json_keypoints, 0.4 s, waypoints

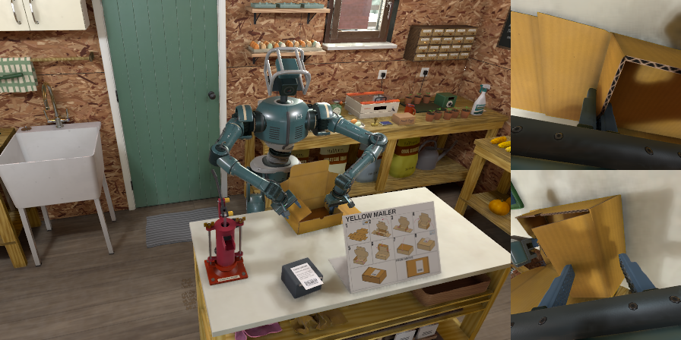R 457 -35 88, -29 56 -77, 16 -77 -62, 67. L 401 191 17, -20 -4 -98, 21 -98 0, 3. Base. Camera 1770 -471 1090, -85 16 -50, 17 98 3
{"right": {"points": [492.5, -102.6, 180.6, 450.2, -1.8, 114.6, 464.4, -68.8, 60.7]}, "left": {"points": [424.5, 196.5, 134.3, 403.4, 180.2, 16.8, 398.7, 202.3, 16.7]}, "base": [0.0, 0.0, 0.000]}

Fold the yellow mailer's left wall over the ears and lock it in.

{"right": {"points": [487.2, -54.4, 156.1, 442.8, 14.8, 61.2, 457.2, -52.3, 34.2]}, "left": {"points": [425.7, 198.2, 122.5, 404.0, 182.8, 5.1, 399.7, 202.4, 5.0]}, "base": [0.0, 0.6, 0.000]}
